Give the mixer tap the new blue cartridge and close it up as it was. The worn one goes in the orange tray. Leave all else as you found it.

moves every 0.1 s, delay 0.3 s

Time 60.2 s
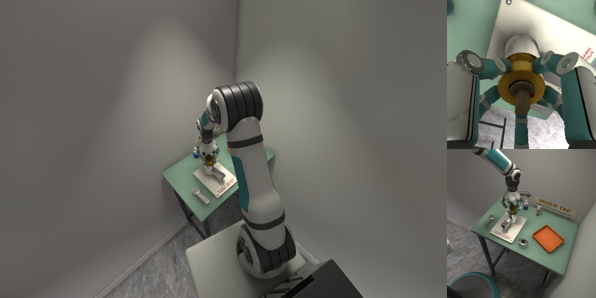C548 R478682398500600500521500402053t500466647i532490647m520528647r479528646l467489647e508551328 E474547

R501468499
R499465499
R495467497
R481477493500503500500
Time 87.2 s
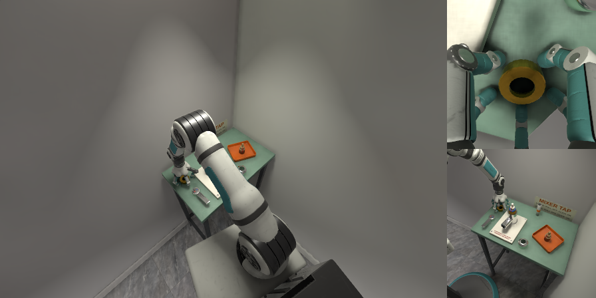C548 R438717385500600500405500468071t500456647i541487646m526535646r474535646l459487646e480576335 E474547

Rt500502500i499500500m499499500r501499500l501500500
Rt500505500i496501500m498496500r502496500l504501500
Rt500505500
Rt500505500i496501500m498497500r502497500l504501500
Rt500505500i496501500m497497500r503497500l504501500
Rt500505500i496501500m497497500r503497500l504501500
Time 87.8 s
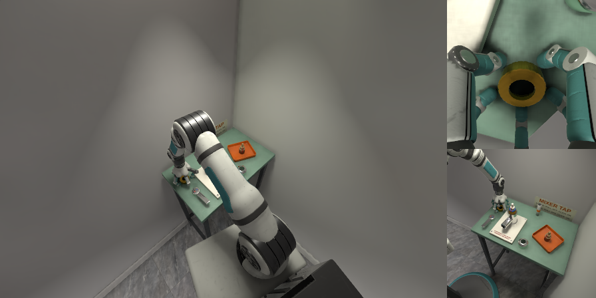C548 R438718385500600500405500468066t500459647i540487646m525534646r475534646l461487646e480576335 E474547

Rt500505500i496501500m497497500r503497500
R501499500t500500499i496501500m498497500r502497500l504501500
Ri496502500m501500500r499500500
Rt500501499i500501500m500499500r500499500l499500500
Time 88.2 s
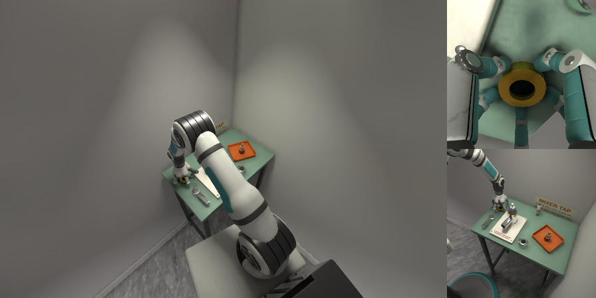C548 R438718385500600500405500468057t500465647i535488646m522530646r478530646l465489646e480576335 E474547

Rt500506499i494502498m496495498r504495498l505502498
Rt500511498i489504496m492490496r508490496l511504496
Rt500512496i484505494m490487494r510486494l515505494
Rm491487494
Rt500511496i486504494
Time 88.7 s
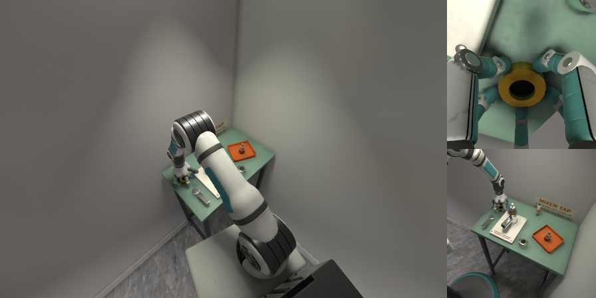C548 R438718385500600500405500468056t500465646i534489647m522530647r478530647l466489646e480576335 E474547

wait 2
R502492499
R502484499500499500500
R501470500500497500500
R501458500500494500500
R501449500500486500500
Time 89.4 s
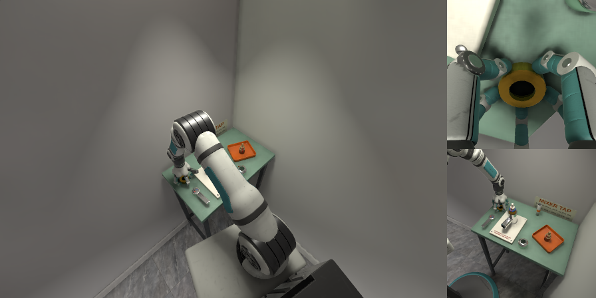C548 R439716385500600501405500468053t500467646i532490646m521529646r479529646l467489646e481574334 E474547

R502447499499478500500
R502446500499473500500
R502446500500471500500
R506446501500471500500
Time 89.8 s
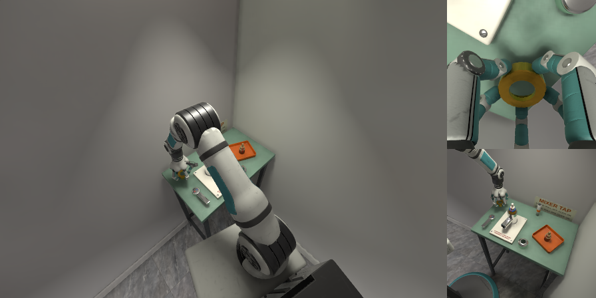C548 R438698385500600501411500454053t500467646i532490646m521529646r479529646l467489646e486562328 E474547

R511448502500472500500
R520456505500473500500
R528465508500475500500
R539478512499475500500
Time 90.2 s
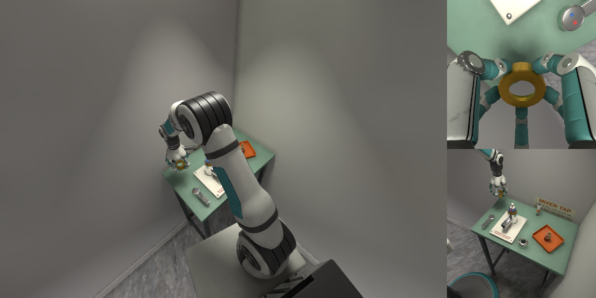C548 R439678386500600501435500424053t500467646i532490646m521529646r479529646l467489646e492554322 E474547

R546489514499473500500
R550496515500472500500
R551498515500472500500t500511495i487505495r509486494l513505495
R548501514501474499500
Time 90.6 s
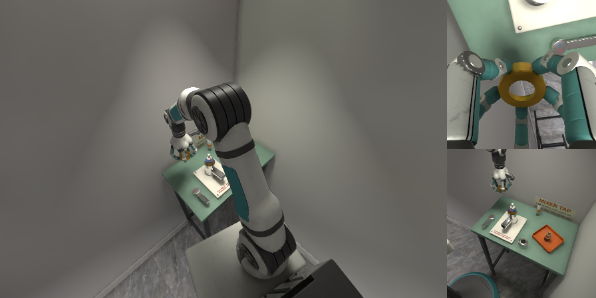C548 R450663389500600500468500405053t500467646i532490646m521529646r479529646l467489646e501547318 E474547

R542507511501479499500
R528516507500486500500
R514524503500493500500
R505527501
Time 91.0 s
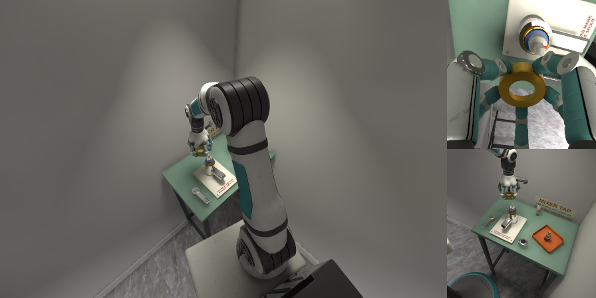C548 R473663397500600500512500401053t500467646i532490646m521529646r479529646l467490646e510545319 E474547

R502525500
R501515499
R501504498500500500500
hold
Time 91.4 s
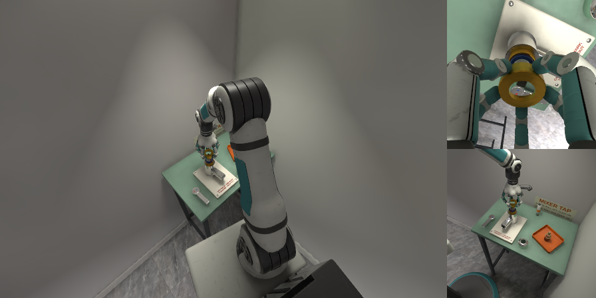C548 R478674398500600500521500402053t500467646i532490646m521529646r479529646l467490646e509548325 E474547

hold
R501500500
R501502500
R501506500
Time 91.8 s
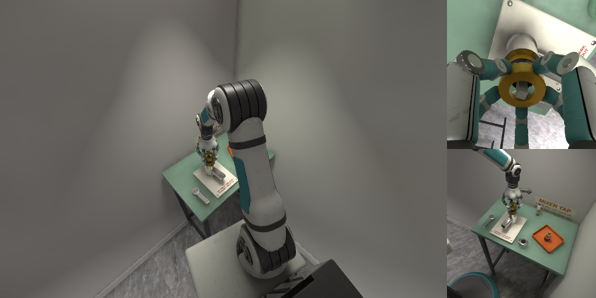C548 R478676398500600500521500402053t500467646i532490646m521529646r479529646l467490646e509549325 E474547

R502511499
R502512499
R501510499
R501508499
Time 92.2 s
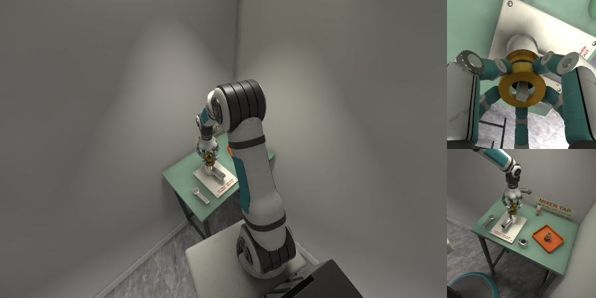C548 R478678398500600500521500402053t500467646i532490646m521529646r479529646l467490646e508550327 E474547

R501506499
hold
hold
R501499500
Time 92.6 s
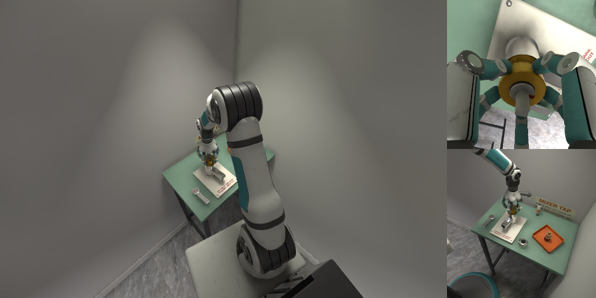C548 R478683398500600500521500402053t500467646i532490646m521529646r479529646l467490646e507552329 E474547

hold
R501499500500502500500
R501499500500510500500
R501499500500519500500
R501499500501526500500
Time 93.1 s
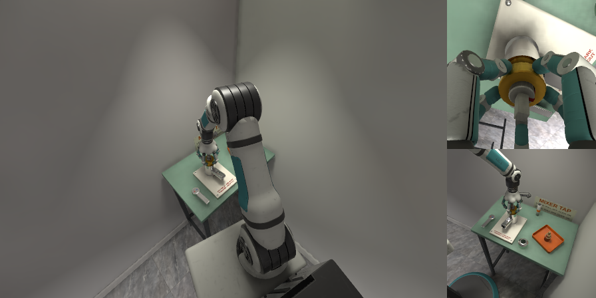C548 R478684398500600500520500402053t500467646i532490646m521529646r479529646l467490646e507552329 E474547

R501499500501532500500
R501499500500540500500
R501500500500548500500
R501500500500552500500t500511496r508485494l512504496
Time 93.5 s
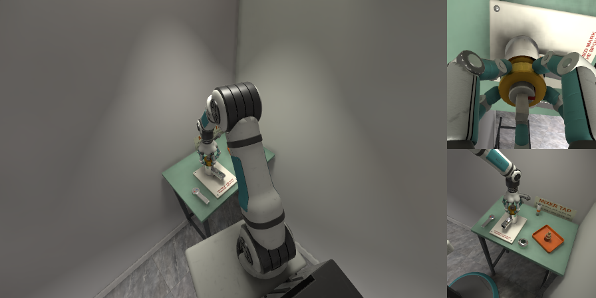C548 R478684398500600500485500401053t500467646i532490646m521529646r479529646l468490646e507552329 E474547

R500499499500552500500
R500500500500552500500
R500500500500553500500
R500500500500553500500
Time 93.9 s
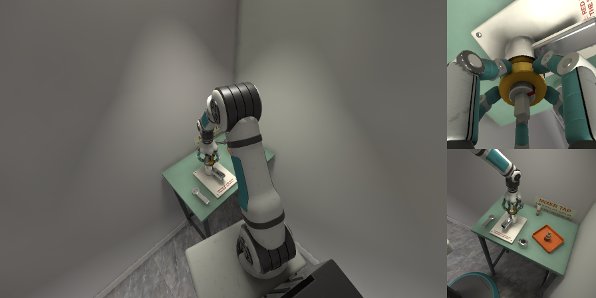C548 R478684398500600500423500437053t500467646i533490646m521529646r480529646l468490646e507552329 E474547

R500500500500552500500
R500500500501552500500
R500500500501553500500t500512495i487506495m489489495r507485494
R500500501500553500500
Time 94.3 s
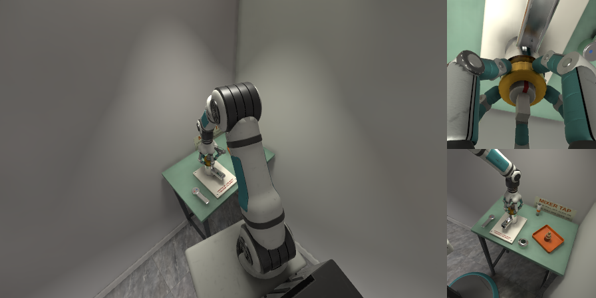C548 R478684398500600500400500508053t500467646i533489646m522528646r480529646l468490646e507552330 E474547

R500500501500552500500
R500500501500552501500
R501500501501552501500
R501500501501552500500
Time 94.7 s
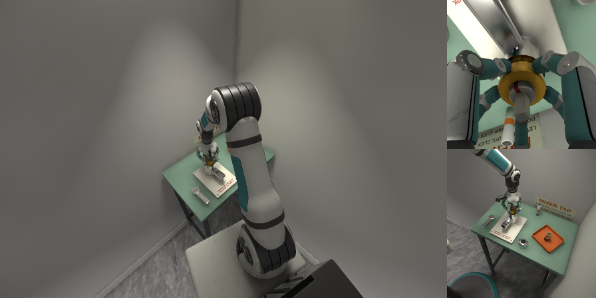C548 R478684398501600500435501576053t500466646i533489646m521528646r479528646l468489646e507552330 E474547

R501500501500553500500
R501500501500553501500
R501500501501552500500t500513495m492489495r508487494l513506495
R502500501501552500500
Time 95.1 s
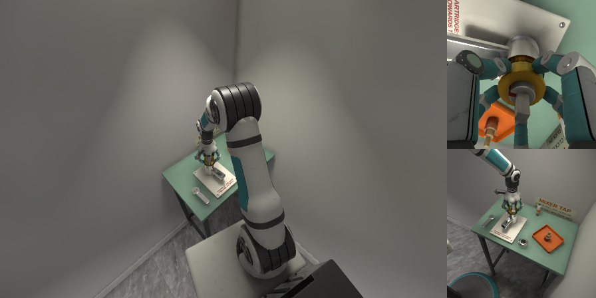C548 R478684398501600500506500600053t500466646i532490646m520528646r479528646l467488646e507552330 E474547

R502500501500552500500
R502500501500553500500
R502500500501553500500
R502500500501552500500
